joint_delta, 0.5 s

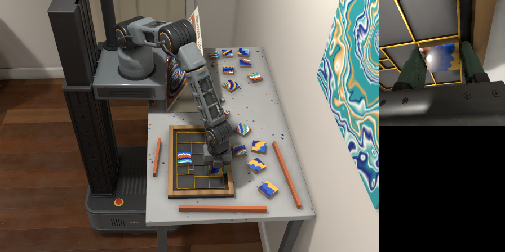R joints 53 58 85 0 37 -145, 374 -411 851, 0 0 -100, 100 3 0, 53. Torso joints 587. Base. Camera 262 -1329 2007, 1 70 -71, 100 0 1

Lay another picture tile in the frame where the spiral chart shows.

R492470504499527494512 B500500500
